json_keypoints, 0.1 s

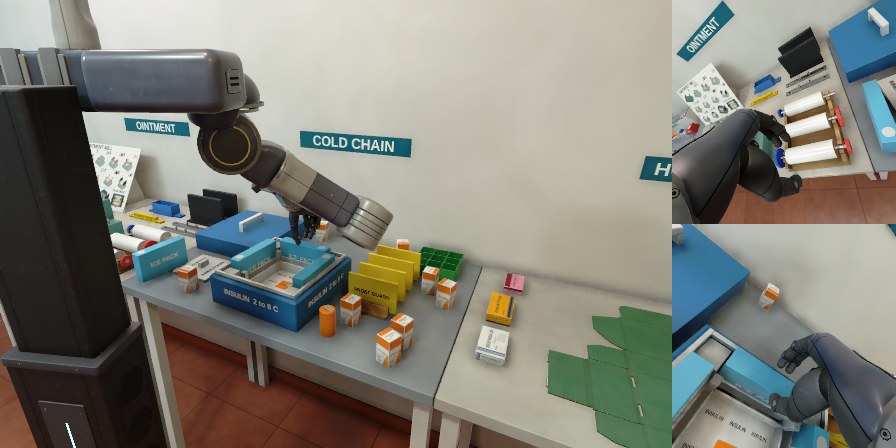R 469 -245 130, 2 0 -100, 93 -36 1, 36, tips 14 23 124, 23 74 125, 6 74 125, -10 43 56, -22 42 51. L 383 389 252, 0 0 -100, -100 0 0, 48, tips 15 -15 124, 23 -78 125, 6 -78 125, -10 -40 66, -21 -39 60. Base. Camera -575 -487 589, 92 13 -36, 13 -99 0
{"right": {"points": [466.8, -245.4, 249.6, 442.5, -235.0, 129.2, 494.9, -255.4, 130.0], "thumb": [14.5, 22.8, 123.9], "index": [23.1, 73.9, 125.0], "middle": [5.7, 74.0, 125.0], "ring": [-10.1, 43.2, 55.7], "little": [-21.9, 41.9, 51.3]}, "left": {"points": [382.9, 389.5, 372.0, 348.8, 389.0, 252.0, 417.0, 389.1, 252.0], "thumb": [15.3, -15.0, 124.1], "index": [23.5, -78.3, 125.5], "middle": [6.2, -78.0, 125.3], "ring": [-9.9, -39.9, 66.2], "little": [-21.2, -38.9, 59.5]}, "base": [0.0, 0.0, 0.000]}

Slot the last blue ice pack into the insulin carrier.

{"right": {"points": [465.2, -210.9, 270.3, 435.7, -202.7, 150.0, 497.0, -218.6, 150.6], "thumb": [14.5, 18.3, 123.9], "index": [23.1, 76.3, 125.0], "middle": [5.6, 76.0, 125.1], "ring": [-10.1, 41.0, 61.5], "little": [-21.8, 40.2, 55.5]}, "left": {"points": [382.8, 389.8, 372.0, 348.8, 389.2, 252.0, 417.2, 389.3, 252.0], "thumb": [15.2, -14.4, 124.3], "index": [23.4, -78.5, 125.5], "middle": [7.0, -78.3, 125.4], "ring": [-9.9, -39.9, 66.7], "little": [-20.5, -38.9, 59.5]}, "base": [0.1, -0.1, 0.000]}
